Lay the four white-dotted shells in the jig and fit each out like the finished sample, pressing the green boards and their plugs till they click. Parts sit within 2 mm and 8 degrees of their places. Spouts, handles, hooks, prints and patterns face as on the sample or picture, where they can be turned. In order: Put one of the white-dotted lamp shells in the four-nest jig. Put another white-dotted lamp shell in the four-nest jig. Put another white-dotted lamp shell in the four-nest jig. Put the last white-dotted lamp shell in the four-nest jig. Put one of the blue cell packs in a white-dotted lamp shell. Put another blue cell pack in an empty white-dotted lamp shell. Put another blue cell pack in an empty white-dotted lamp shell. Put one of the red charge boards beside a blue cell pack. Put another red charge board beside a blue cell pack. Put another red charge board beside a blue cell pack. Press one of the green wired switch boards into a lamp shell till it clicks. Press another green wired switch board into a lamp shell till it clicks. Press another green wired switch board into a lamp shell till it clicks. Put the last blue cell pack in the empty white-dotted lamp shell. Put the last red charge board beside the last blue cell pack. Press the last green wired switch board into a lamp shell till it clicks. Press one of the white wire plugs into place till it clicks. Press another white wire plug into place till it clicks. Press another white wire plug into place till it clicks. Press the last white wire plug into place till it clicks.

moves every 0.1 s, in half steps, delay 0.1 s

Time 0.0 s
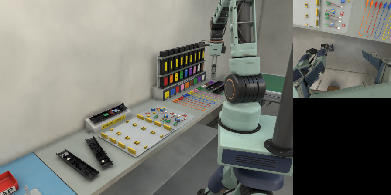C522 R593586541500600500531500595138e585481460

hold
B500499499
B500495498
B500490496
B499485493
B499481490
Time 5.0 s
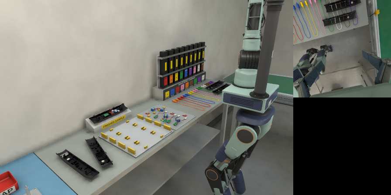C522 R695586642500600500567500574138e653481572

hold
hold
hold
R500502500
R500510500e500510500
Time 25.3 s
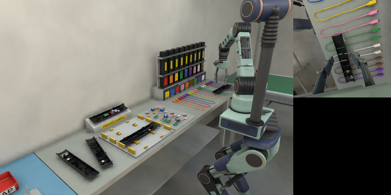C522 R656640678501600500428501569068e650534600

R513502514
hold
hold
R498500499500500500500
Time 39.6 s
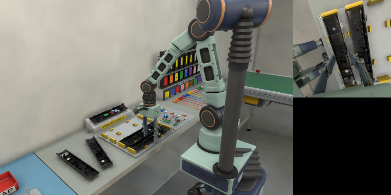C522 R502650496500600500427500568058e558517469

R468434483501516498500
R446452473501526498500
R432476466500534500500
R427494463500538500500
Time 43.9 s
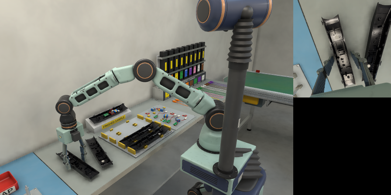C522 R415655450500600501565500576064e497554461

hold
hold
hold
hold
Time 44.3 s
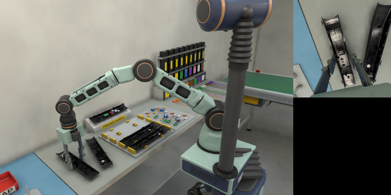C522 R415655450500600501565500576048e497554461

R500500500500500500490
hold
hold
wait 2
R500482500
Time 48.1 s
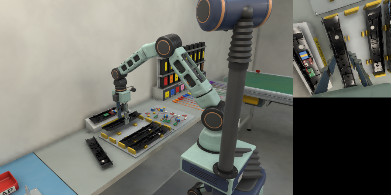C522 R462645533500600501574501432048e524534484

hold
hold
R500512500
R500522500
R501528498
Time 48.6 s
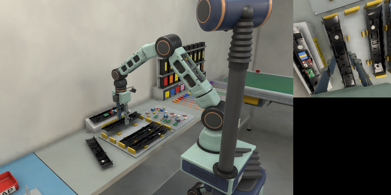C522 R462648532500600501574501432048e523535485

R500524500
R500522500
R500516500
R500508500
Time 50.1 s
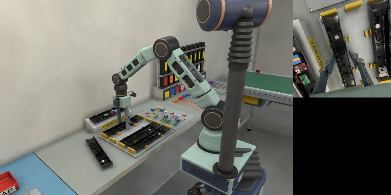C522 R462653532500600501574501433058e522536485

R494440486500492500500
R487436470500482500500
R479454455500472500500
R474474443498466499510
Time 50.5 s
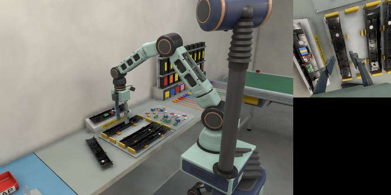C522 R460640528499600501580502440058e526532481

R472492437499462497500
R470498437500460500500
R471500435500462500500
R472500437500462500500
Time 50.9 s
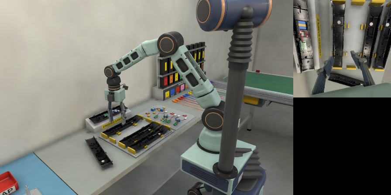C522 R454638515499600501594501465068e525531477

R470500437500462500500
R470500437498462499500
R470500437498462499500
R472502437500462500500
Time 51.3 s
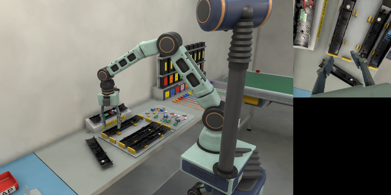C522 R448638501500600501600500493068e523531474

R473500436500462500500
R470500437500462500500
R471500439500462500500
R472502437499462502500
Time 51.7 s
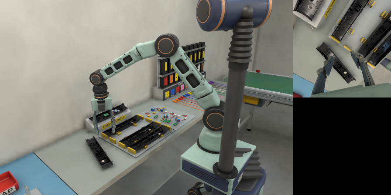C522 R442638487500600501598500521068e520532470

R471508435497462501500
R472514442498466499500
R481526460500476500500
R490536476500486500500
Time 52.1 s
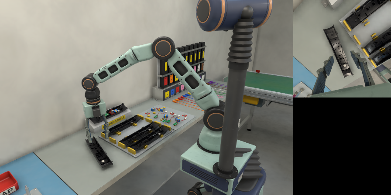C522 R436641474500600500588500547068e516535468

R498530492
R498516499
hold
hold
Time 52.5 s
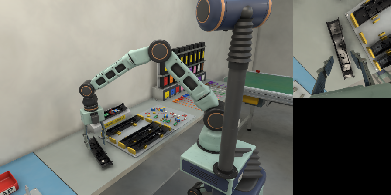C522 R435646472500600500587500550068e514537468

hold
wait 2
R502516501
R502530501
R500534500
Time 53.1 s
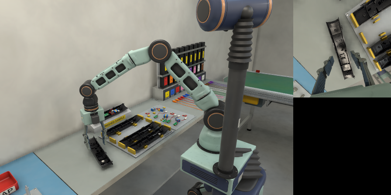C522 R435648472500600500587500550068e513538468

R500530500e493510510
R500526500
R500520500
hold
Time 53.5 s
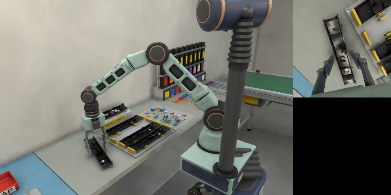C522 R435654472500600500587500550068e511540470

R500502500
hold
hold
R500500500499500502473
hold
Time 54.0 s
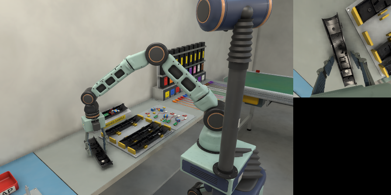C522 R435655472500600500587500550068e511540470

hold
hold
hold
hold
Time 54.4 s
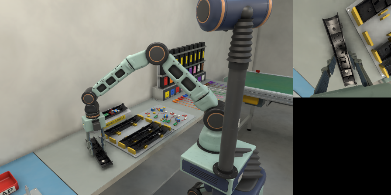C522 R435655472499600500587501550048e511540470

hold
R500500500500500500490
hold
hold
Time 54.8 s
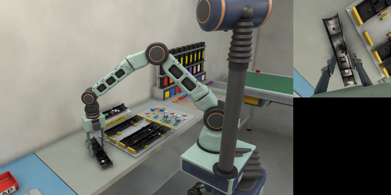C522 R435655472499600500587501550048e511540470

hold
hold
R500484500
R500464500
R500440500
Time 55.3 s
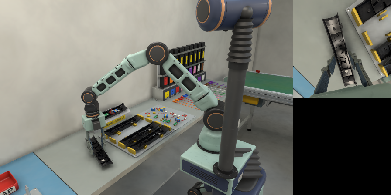C522 R435651472499600500587501550048e513538470

R502428501501496498500
R512434511501484498500
R524452522500472500500
R532476529500466500500
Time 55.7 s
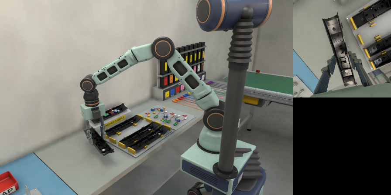C522 R438638475499600500580500559048e519533470

R535492528500464500500
R532500529500462500500
R531500530498462499500
R534502530499462497500
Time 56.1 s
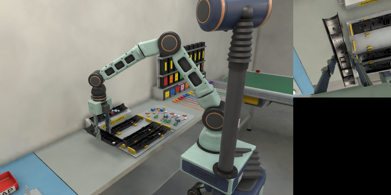C522 R445637481499600500561501580048e525530473

R534502530501462498500
R532500529500464500500
R531500530500462500500
R530500532500462500500
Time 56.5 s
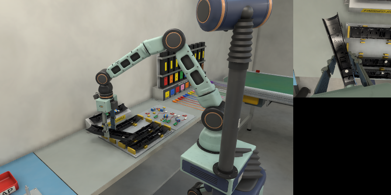C522 R452637488500600500535500594048e530528476

R530500532501464498500
R530500532501462498500
R529502534500462500500
R527500535500462500500
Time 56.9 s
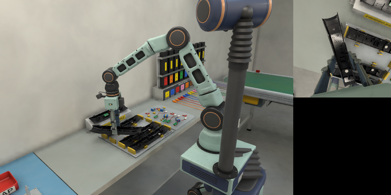C522 R460637496500600500504500600048e535526479

R527500535500462500500
R526500537500462500500
R525500538500462500500
R525502538501462498500
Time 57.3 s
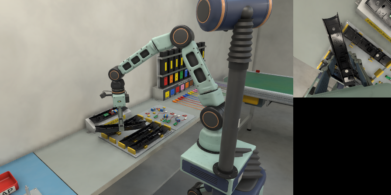C522 R464637503500600500478500598048e539525482

R523502537501464498500
R523502537500462500500
R525500538500462500500
R522500539500462500500
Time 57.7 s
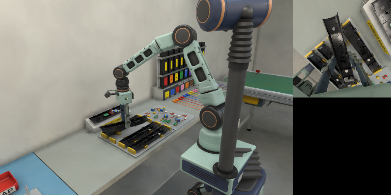C522 R470638511500600500452500588048e542525486

R522504539500462500500
R522512539500464500500
R521518536500466500500
R513528523500476500500
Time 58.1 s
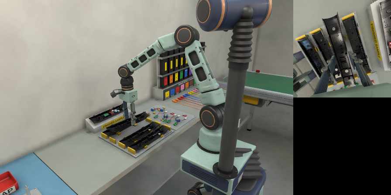C522 R474640519500600500430501571048e545526490

R505532507
R502526501503498499500
R502512501
hold
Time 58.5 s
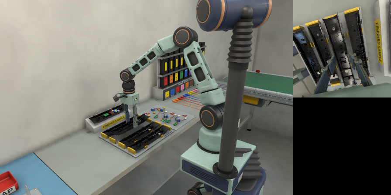C522 R475645520501600501426500568048e543528492

hold
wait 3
R499512497499500502500
R499522497
R501528498e496512516
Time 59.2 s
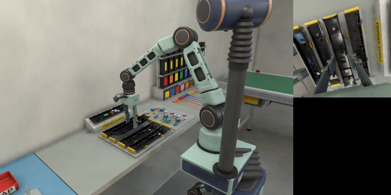C522 R475647520500600500427500568048e543528493

R500526500
R502522501
R502516501
R500508500
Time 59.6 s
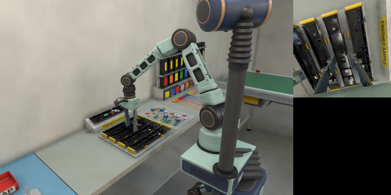C522 R475652520500600500427500568048e542531496

hold
hold
R500500500500500500510
hold
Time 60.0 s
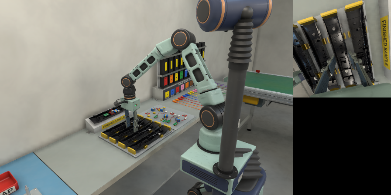C522 R475653520500600500427500568048e542531496

hold
hold
hold
hold
R500480500
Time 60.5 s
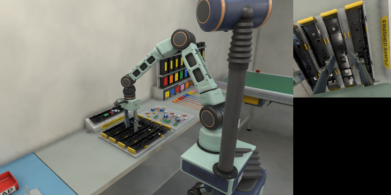C522 R475653520500600500427500568058e542531496

R501460503
R507444517500510500500
R516444534500522500500
R524458549500532500500
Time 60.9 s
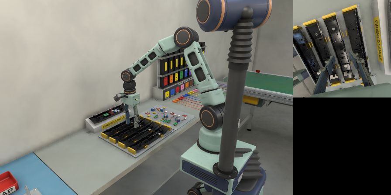C522 R477642524500600500432500573058e546527492

R527480555498538499500
R526494557498540499500
R528498558500538500482
R530500559502538501500
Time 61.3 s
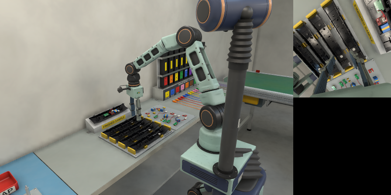C522 R483639536500600500456500590055e548528494

R529500561500540500500
R527500560501540498500
R528500558501538498500
R528500558500538500500
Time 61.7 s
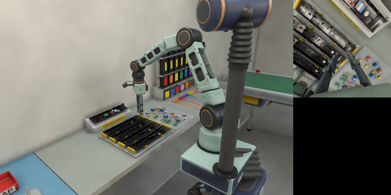C522 R489640549501600500484500599040e548530498

R527500560502538501500
R527502560502540501500
R527500555500538500500
R528500558500538500500
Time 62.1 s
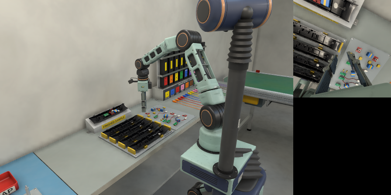C522 R495639562500600500513500599040e548532503

R529500561501540498500
R528500558501538498500
R526500557500538500500
R528500558502540501500
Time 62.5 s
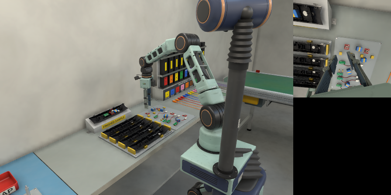C522 R501639575500600499542500591040e548537508

R528504558502540501500
R527508560502538501500
R528514558500536500500
R519526540500526500500
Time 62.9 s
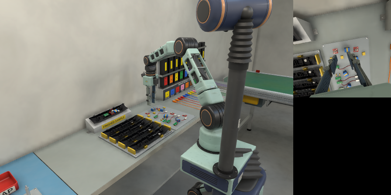C522 R507641587500600500566500575040e547543515

R511536522501514498500
R502530508503506499500
R499516502
R501504498500500500500
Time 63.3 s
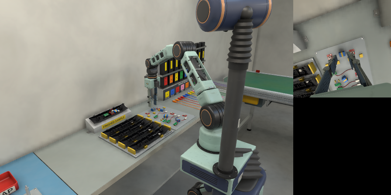C522 R508647590500600500571500570040e546545517

hold
hold
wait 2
R500514500
R500526500
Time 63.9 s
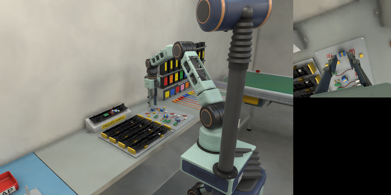C522 R508648590500600500571500570040e546546517

R500530500
R500520500
R500510500
hold
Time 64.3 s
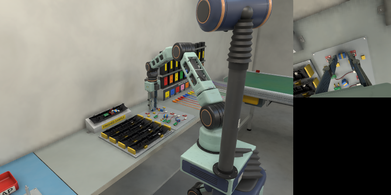C522 R508652590500600500571500570040e546548519

hold
R500500500500500500479
hold
hold
hold
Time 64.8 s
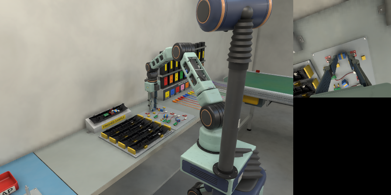C522 R508653590500600500571500570027e546548519

hold
hold
hold
R500500500500500500490
hold
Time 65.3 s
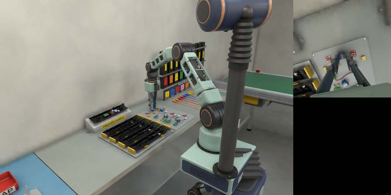C522 R508653590500600500571500570025e546548519

hold
hold
hold
R500480500
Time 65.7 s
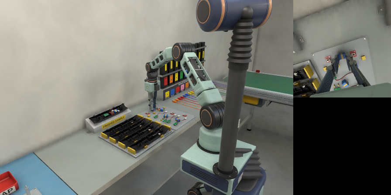C522 R508653590500600500571500570025e546548519

R497460496
R488440484
R476434469
R457452445500498500500
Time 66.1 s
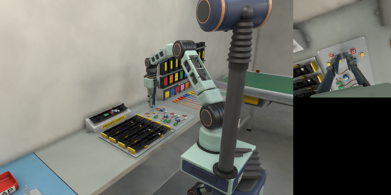C522 R506641587500600500571500570025e546542514

R441476423
R434494415498498499500
R434498415498496499500
R434500415
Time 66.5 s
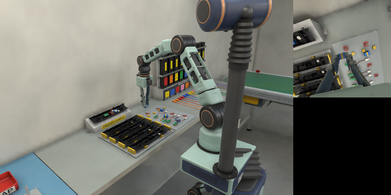C522 R492638569500600500570500572025e542536504

R434500412500498500500
R434500412500498500500
R433502414499498502500e483490473
R437510419497498501500
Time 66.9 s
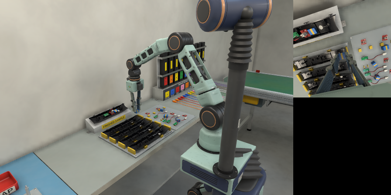C522 R478638550500600501569499573025e538533496

R445522430
R465536456500498500500
R486540484
R499530497
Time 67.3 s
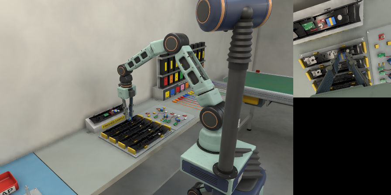C522 R470645540500600501568499574025e533534495

R500516500
R500504500
hold
hold
R500500500
